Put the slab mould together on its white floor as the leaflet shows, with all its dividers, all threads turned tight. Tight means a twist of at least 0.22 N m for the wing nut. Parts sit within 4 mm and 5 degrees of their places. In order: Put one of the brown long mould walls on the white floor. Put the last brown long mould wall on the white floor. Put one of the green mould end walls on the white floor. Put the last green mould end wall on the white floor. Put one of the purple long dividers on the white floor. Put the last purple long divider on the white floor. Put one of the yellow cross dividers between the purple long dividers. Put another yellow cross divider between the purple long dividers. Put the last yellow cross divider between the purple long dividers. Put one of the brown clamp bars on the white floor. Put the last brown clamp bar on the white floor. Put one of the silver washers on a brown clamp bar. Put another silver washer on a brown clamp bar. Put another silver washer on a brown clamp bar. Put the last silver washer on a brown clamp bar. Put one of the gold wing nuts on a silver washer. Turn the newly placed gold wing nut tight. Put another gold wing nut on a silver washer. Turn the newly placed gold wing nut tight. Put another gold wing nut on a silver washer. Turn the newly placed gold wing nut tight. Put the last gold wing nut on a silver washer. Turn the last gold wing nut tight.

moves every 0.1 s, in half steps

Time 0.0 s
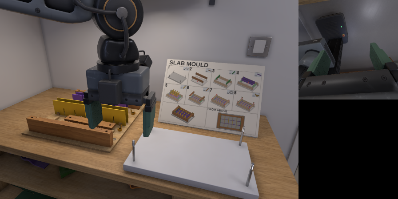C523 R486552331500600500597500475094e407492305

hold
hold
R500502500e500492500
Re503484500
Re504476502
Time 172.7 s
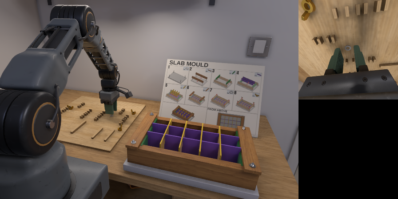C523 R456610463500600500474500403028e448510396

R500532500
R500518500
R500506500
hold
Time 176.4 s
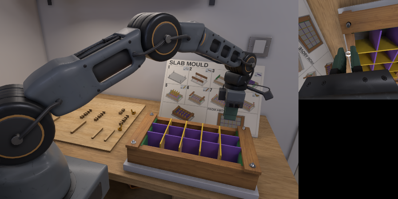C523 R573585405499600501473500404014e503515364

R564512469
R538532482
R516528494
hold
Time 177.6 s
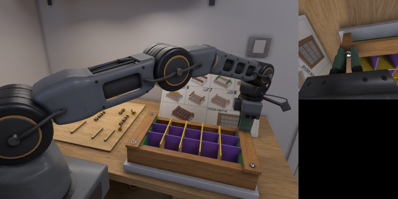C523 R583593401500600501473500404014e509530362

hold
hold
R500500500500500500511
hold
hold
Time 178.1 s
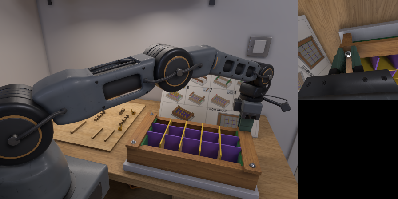C523 R583593401500600501473501404021e509530362

hold
R500496500500500500491
R493476504500502500500
R484456512500504500500
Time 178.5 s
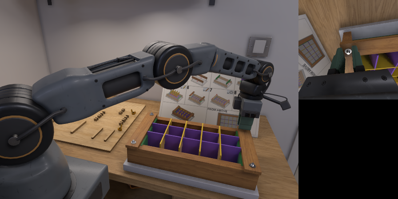C523 R583591401500600501473500404020e509528362

R455460530500508500500
R428480549500512500500
R411498559500516500500
R409508561500516500500
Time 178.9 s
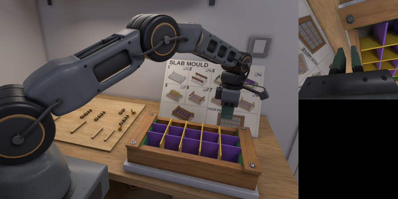C523 R567587411500600501463501407016e501514366

R409512561500516500500
R409512561500516500500
R409512561500516500500
R409512561500516503500
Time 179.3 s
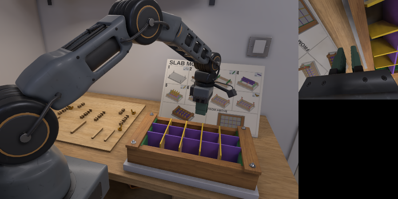C523 R548589424500600500453500412016e492506371

R409512561500518503500
R409512561500518500500
R409512561500516500500
R409512561500516500500
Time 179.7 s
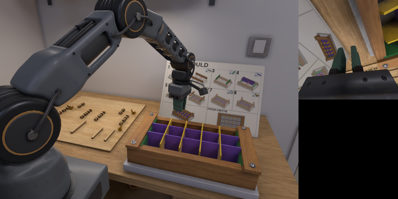C523 R529592437500600500442500419016e483503378

R409514561501516501500
R409514561501516501500
R409512561500516500500
R409512561500516500500
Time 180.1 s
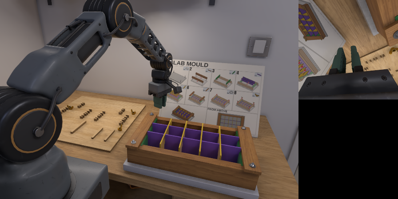C523 R509595449500600500433500426016e474504384

R409512561500516500500
R411512559501516501500
R411512559501516501500
R414514557500516500500
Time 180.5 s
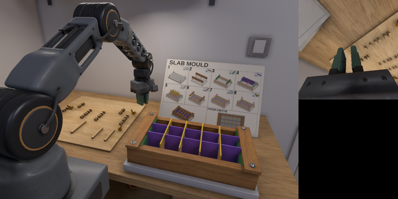C523 R493597460500600500425500434016e466508391

R431518546500512500500
R452520533500508500500
R475514517501506501500
hold
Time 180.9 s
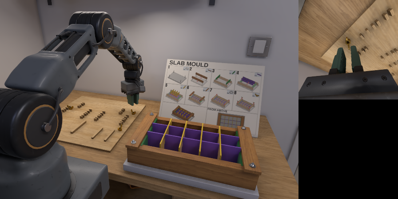C523 R481601468499600500420500440016e460513396

hold
hold
R501514501
R501530501500502500500
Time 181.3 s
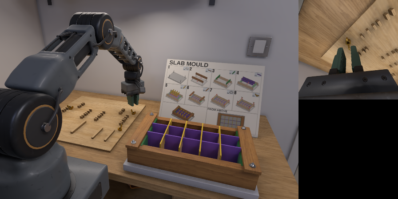C523 R481601468499600500420500439016e461514396

R501538501
R500536500
R500534500
R500532500
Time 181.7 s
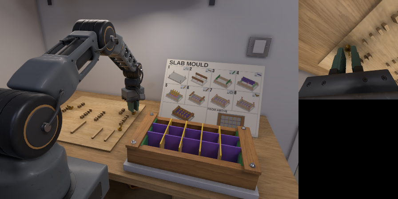C523 R482610468499600500420500440016e461518398

R500520500
hold
hold
R500500500500500500484
hold
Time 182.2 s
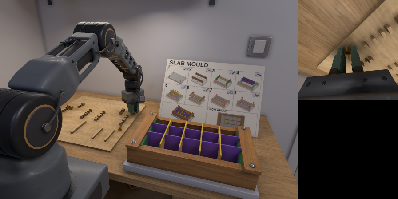C523 R481612468499600500420500440016e461520398

hold
hold
hold
hold
R501496499
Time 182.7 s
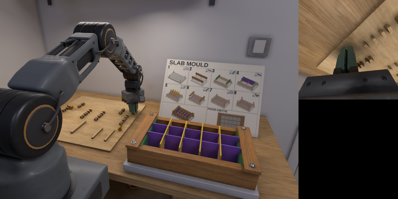C523 R481612468499600500420500440003e461520398

R510478493
R526458484
R554458464
R576468447500498500500
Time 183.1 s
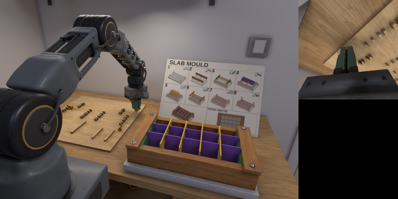C523 R487606465499600501420500440003e464514395

R591474439
R591476439
R592476438499498499500
R591476439
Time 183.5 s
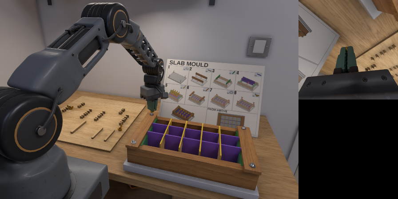C523 R506600452499600501421500439003e473507387

R591476439
R591476439
R591476439500498500500
R592476438
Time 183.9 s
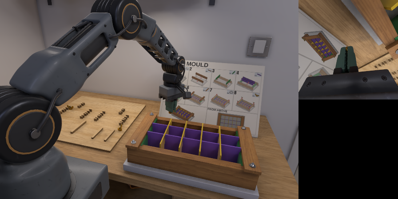C523 R525595439499600501421500438003e481505380

R591476439
R591476439
R591476439499498499500
R591476439
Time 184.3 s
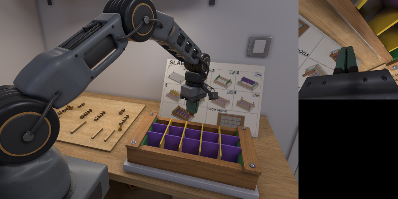C523 R542591428499600501422500438003e489505373

R591476439
R592476438500498500500
R592476438
R591476439
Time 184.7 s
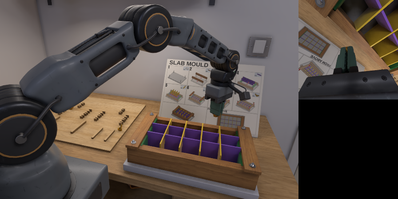C523 R564585413499600501423500437003e498511367

R588478439
R583486443
R561510460500498500500
R536532478
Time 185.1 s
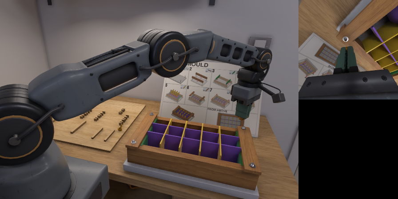C523 R581583402499600501423500436003e507524362

R516528491
hold
hold
hold
hold
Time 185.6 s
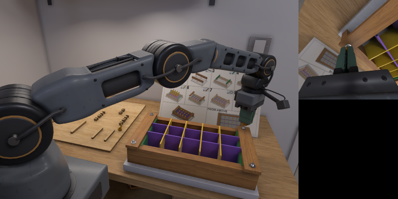C523 R583586401499600501423500436003e509528362

hold
R499504501
R499510501
R500512500
R500510500500508500500
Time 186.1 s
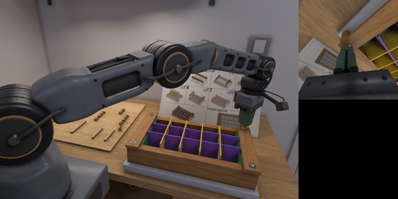C523 R583588401499600501423500436003e509528362

R500506500500544500500
R499502501500584500500
R500502500499606499500
R500500500500602500500
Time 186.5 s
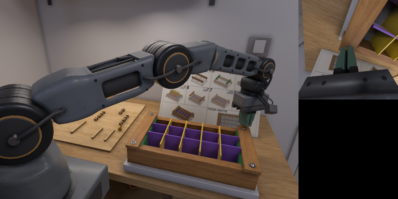C523 R583589401500600501402500482003e509528362

R500498500500564500500
R500496500500526500500
hold
hold
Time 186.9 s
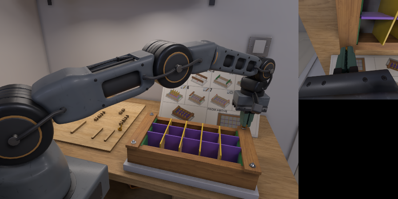C523 R583589401499600501401499510003e509528362

R500496500499500499539
hold
hold
hold
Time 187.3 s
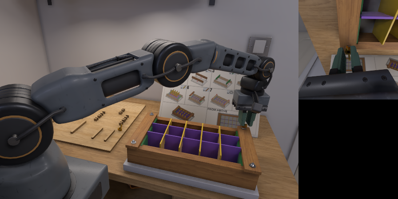C523 R583588401500600500401500511019e508527362

hold
hold
hold
hold
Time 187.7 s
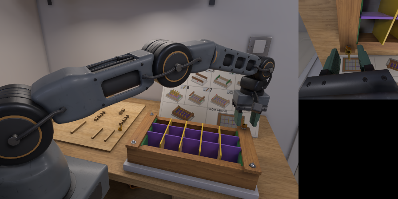C523 R583588401500600500401500511042e508527362

R497500497
R487500474500494500500
R474498451500490500500
R455498457500488500500
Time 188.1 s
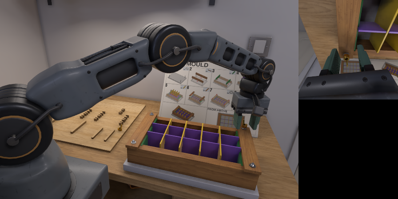C523 R579588394500600500400500506042e507518360

R444500486500486500500
R456500526500486500500
R478500553500486503500
R495500566500486503500
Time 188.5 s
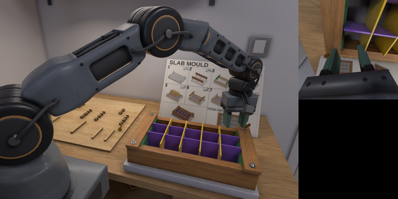C523 R572588400500600500400500496042e502511360

R504502567500486500500
R528502542500488500500
R549500512500488500500
R545502475500486500500
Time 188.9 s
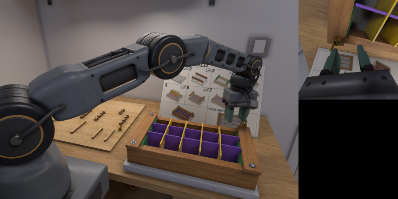C523 R577588407499600500401499488042e506524365

R531502445501486499500
R518500427501488499500
R509500424500488500500
R481500447500486500500
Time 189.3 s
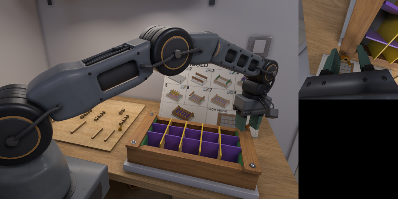C523 R582589394500600501402500478042e507520359

R453500475500486500500
R450498513500486500500
R462498545499488501500
R476500563499488501500
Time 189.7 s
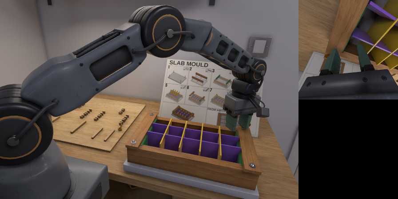C523 R573589397500600500405500468042e503510359

R484502566500486500500
R515500549500486500500
R543502526500486500500
R552502488500488500500
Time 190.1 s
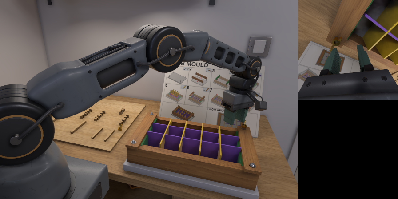C523 R577589405500600500409500459042e504520364

R545502457501488499500
R537500437501486499500
R527500429500486500500
R497500443500488500500
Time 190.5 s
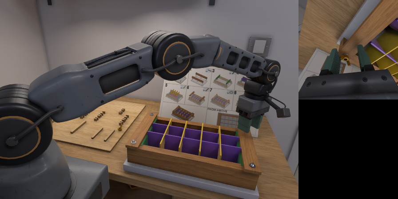C523 R583589393500600501413500450042e508522359

R464500463500488500500
R449498498500488500500
R450500532500486500500
R459500556500486500500
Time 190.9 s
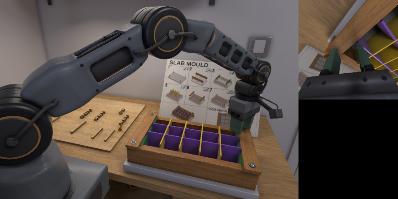C523 R574589394500600501418500442042e504511358

R467500559499486501500
R502498550500488500500
R535502536500488500500
R551502505500486500500
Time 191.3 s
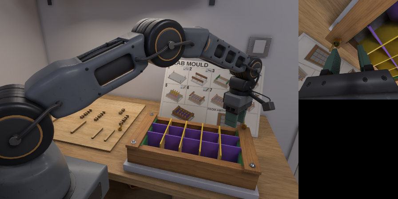C523 R576589403500600500424500435042e504516363

R555502474500486500500
R552500450501488499500
R545500440500488500500
R513502443500488500500
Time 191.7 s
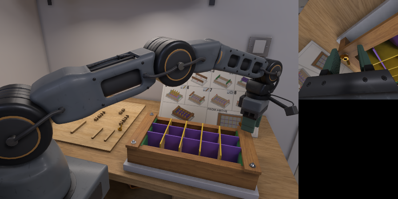C523 R585589393500600500431500428042e509526359

R477502454500488500500
R453498484500486500500
R446498514500486500500
R446500541500486500500
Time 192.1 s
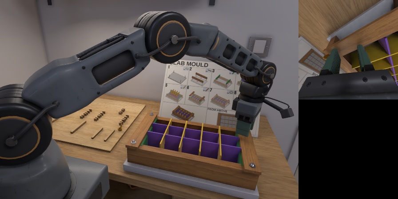C523 R577589391500600501438501422042e505513357

R452500549500486500500
R485500549500486500500
R522500545500488500500
R547502519500488500500
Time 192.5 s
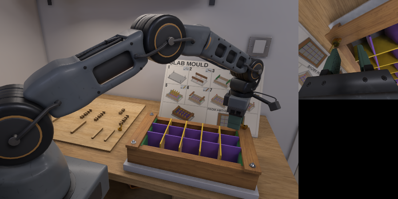C523 R574589400500600500445500417042e504514361

R557502494500488500489
R544502489500492500500
R527502503
hold
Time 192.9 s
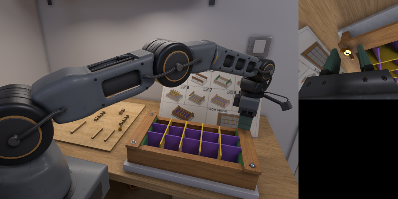C523 R583590401500600500450500413038e508527362

hold
hold
R501500499500500500470
hold
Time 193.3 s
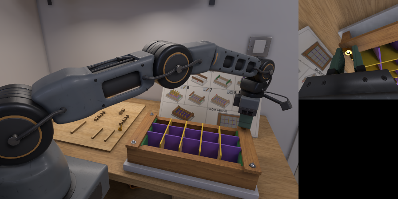C523 R583589401500600500450500413022e509528362

R499500501
hold
hold
hold
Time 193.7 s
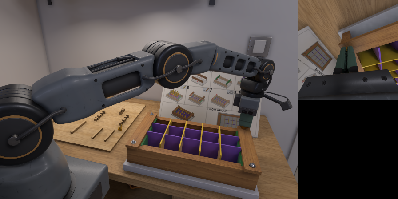C523 R583589401500600500450500413003e509528362

R499500501500506500500
R499500501500544500500
R499500501500584500500
R499500501500606500500
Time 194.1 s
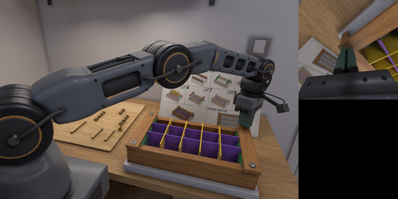C523 R583589400500600500421500439003e509528362

R499500501500604500500
R499500501500570500500
hold
hold
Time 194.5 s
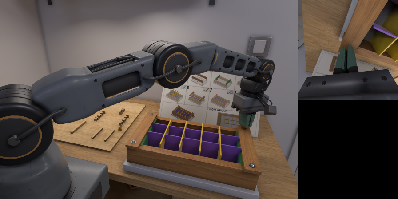C523 R583590400500600500404500474003e509528362

hold
R500500503500504500511
hold
hold
hold
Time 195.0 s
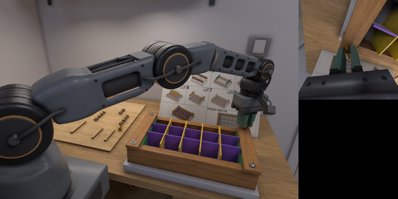C523 R583590401500600500403500474014e509528362

hold
R500498497
R500484497
R500460500
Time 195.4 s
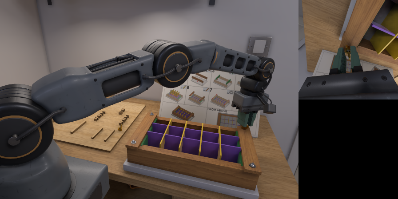C523 R583587401500600500403500475014e508528362

R483452505500492500503
R451464515500478500500
R422482522500468500500
R411496524500462500500
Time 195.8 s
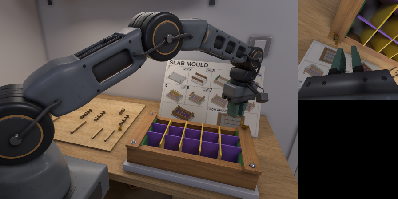C523 R572581404500600500409500459017e502513362

R411502524500460500500
R414506524501462501500
R414506524501462501500
R411506524499462501500
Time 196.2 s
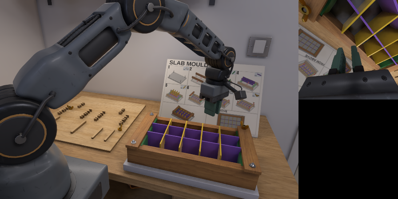C523 R553582409500600501424501435017e492499363

R413504523499462501500
R414504524500462500500
R414506524500462500500
R414506524499462501500
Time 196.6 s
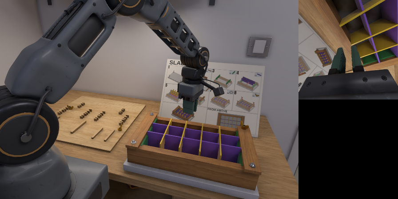C523 R537583413501600500442501418017e482491364

R414506524500462503500
R415504523501462501500
R415504523500462500500
R415506523500462500500
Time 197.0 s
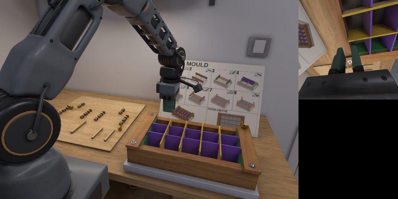C523 R516585418500600500471500404017e473486365

R422508522500462500500
R431508519500462500500
R440508517499462501500
R446508514500462503500
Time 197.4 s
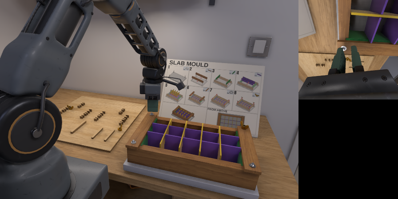C523 R504586422500600500495500400017e467484367

R453510513501462501500
R457512512500462500500
R460512512500462500500
R461512511500462500500
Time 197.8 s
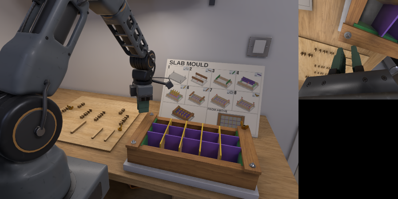C523 R493589425500600500527500404017e463484369

R464512508500462500500
R467512508500462500500
R468514510500462500500
R470514508500462500500
